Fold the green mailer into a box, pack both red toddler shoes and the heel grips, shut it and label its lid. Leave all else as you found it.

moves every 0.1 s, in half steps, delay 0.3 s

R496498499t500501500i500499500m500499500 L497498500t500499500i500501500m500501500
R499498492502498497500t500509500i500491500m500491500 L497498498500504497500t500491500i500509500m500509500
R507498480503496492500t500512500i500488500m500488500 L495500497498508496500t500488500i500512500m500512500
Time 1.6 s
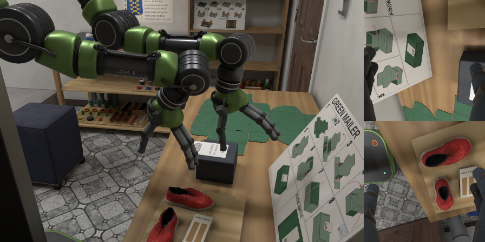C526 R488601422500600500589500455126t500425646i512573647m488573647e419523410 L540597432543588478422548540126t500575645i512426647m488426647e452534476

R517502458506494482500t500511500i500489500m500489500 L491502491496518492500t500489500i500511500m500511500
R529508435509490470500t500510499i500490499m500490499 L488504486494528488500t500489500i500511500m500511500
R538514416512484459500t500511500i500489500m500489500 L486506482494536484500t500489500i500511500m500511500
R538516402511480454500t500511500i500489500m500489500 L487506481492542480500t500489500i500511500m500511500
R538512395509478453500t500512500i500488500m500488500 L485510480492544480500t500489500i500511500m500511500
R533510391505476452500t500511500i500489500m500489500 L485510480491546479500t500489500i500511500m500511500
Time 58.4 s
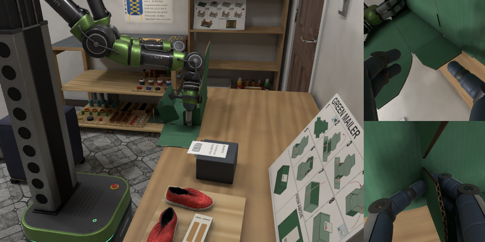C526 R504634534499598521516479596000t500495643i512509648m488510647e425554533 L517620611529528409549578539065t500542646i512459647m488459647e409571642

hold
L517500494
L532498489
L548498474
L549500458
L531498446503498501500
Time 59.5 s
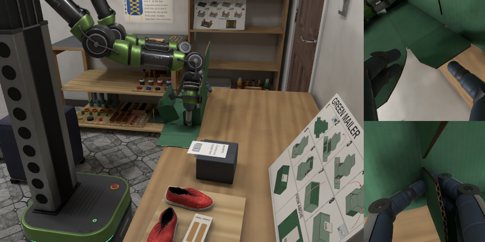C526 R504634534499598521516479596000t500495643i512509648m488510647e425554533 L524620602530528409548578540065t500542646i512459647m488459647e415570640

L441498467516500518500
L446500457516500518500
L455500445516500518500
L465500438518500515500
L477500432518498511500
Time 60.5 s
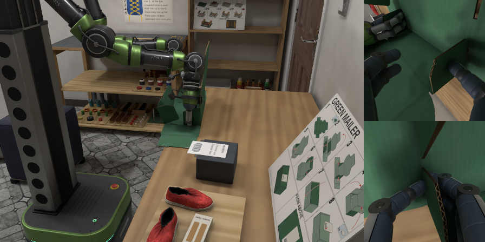C526 R504634534499598521516479596000t500495643i512509648m488510647e425554533 L508620584525552418534574558067t500543646i512459647m488459647e404572635

L535500453515500499500t500497499
L529500465510500499500
L520500479
L511500490
L500500500500500500500t500500501
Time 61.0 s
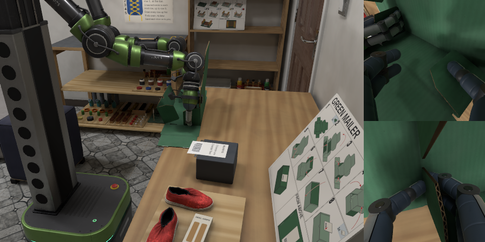C526 R504634534499598521516479596000t500495643i512509648m488510647e425554533 L513621574525560424533568565064t500541645i512459647m488459647e411570630

L489500510496500501500t500501501
L478500522492502501500
L468500536487502500500t500502500
L466500549485502499500
L470498556483502499500
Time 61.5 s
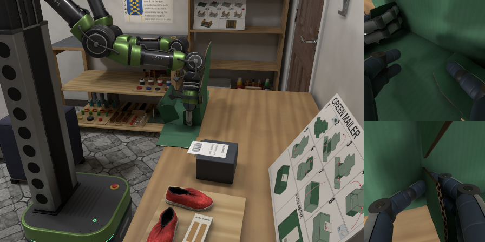C526 R505634534499598521517479596000t500495643i512510648m488510647e425554533 L514621573526561425533568566064t500541645i512459647m488459647e411570630

L479500564481502500500
L488500567481502500500
L498498570480500498500
L500496571483496499500
L493494568487488504500
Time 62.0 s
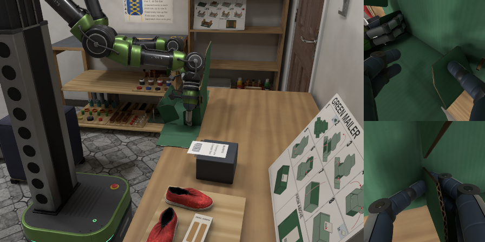C526 R505634534499598521517479596000t500495643i512510648m488510647e425554533 L509620583525553419534574558066t500542645i512459647m488459647e404572635

L481490563489480512500
L468488557494472521500
L459486554496468527500
L454484551497464530500
L452482552498464532500
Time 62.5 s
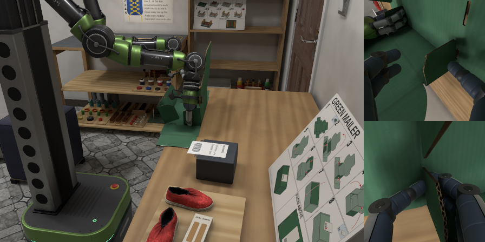C526 R505634534499598521517479596000t500495643i512510648m488510647e425554533 L507619596528545415529580552066t500542645i512459647m488459647e399573638

L451482550497464535500
L451484550496464533500
L447496545497468530500
L444506540497474524500
L446518528499482517500
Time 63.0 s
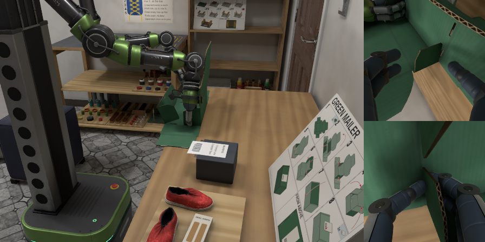C526 R505634534499598521517479596000t500495643i512510648m488510647e425554533 L499616607538550422500584554066t500542645i512459647m488459647e391574638

L453524518
L469520508
hold
hold
hold
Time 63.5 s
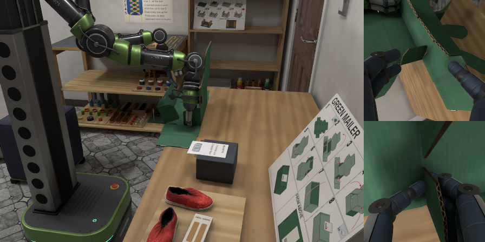C526 R505634534499598521517479596000t500495643i512510648m488510647e425554533 L488618613542554427481584551066t500542645i512459647m488459647e382574638

hold
Rt500501500i500492497m500492498 L490506495501502502500
Rt500505498i500488495m500488496 L481512487
Rt500509495i500485493m500485494 L475514470500504500500
L479512454500504500500
L496500449
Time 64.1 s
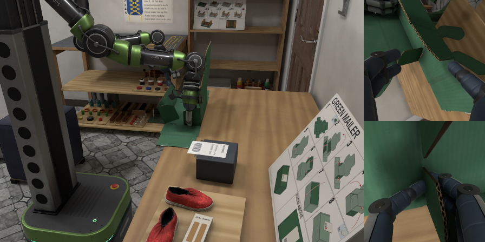C526 R505634534499598521517479596000t500495643i512510648m488510647e425554533 L487619613542555427480584551066t500542645i512459647m488459647e381574638

Rm500485495 L518490452
L539482464500504500500
L554480474500508500500
L564484477502514499500
L567488474502518499500
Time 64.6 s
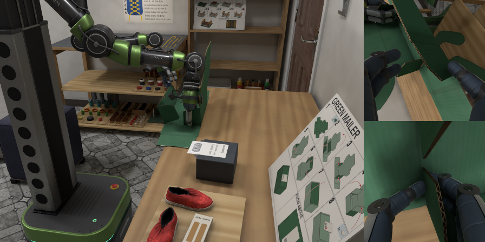C526 R505635534499598522516479596000t500495642i512509647m488509646e425554533 L486620606540555427481583552066t500542645i512459647m488459647e381574638

R491520497 L565492466504524501500t500499500
L557494456506528500500
L544494443509534501500
L529494436513536502500t500497500
L513496430517540501500
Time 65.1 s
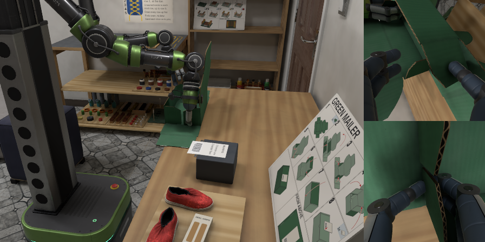C526 R505635534499598522516479596000t500495642i512509647m488509646e425554533 L497618601533556424487583555067t500544645i512459647m488459647e397573638

L498498429520540502500
L483500430521540501500t500497501
L470500434519536500500
L458502442516532499500t500497500
L450506449515526499500
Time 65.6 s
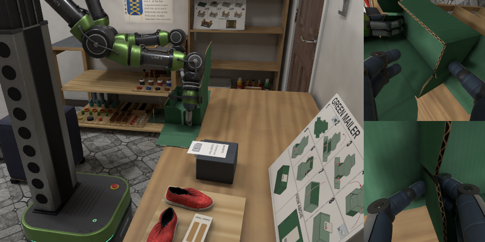C526 R505635534500598522516479596000t500495642i512509647m488509646e425554533 L501617589513563424500577564066t500543645i512459647m488459647e409571634

L442512458511520501500
L440514465
L448514475504508501500
L459512484502504499500
L474508492t500501500
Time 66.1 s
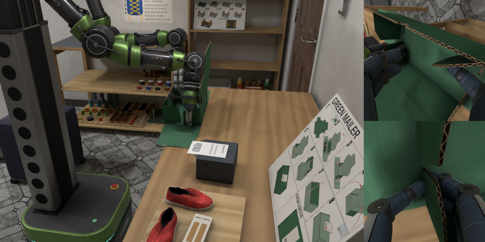C526 R505635534500598522516479596000t500495642i512509647m488509646e425554533 L492618579499571430513570570064t500540646i512459647m488459647e407571632

L488506496
L502500499
L516496503t500502500
L535490510498498501500
L548486518496494501500
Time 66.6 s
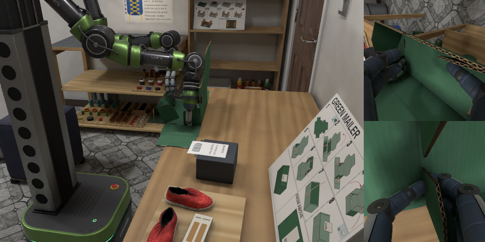C526 R505635534500598522516479596000t500495642i512509647m488509646e425554533 L486620577498572430515569571064t500540645i512459647m488459647e404572632

L556484530494488500500
L555484539490480501500t500501500
L548486549485472501500t500501500
L540488558483466499500
L527492563481462500500
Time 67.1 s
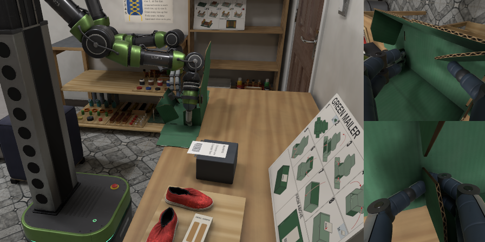C526 R505635534499598522516479596000t500495642i512509647m488509646e425554533 L494618581501570428512571569065t500542645i512459647m488459647e409571632

L513494565481458500500
L491498556481454500500
L470502544485452501500
L453506530488450502500
L444508521491448503500
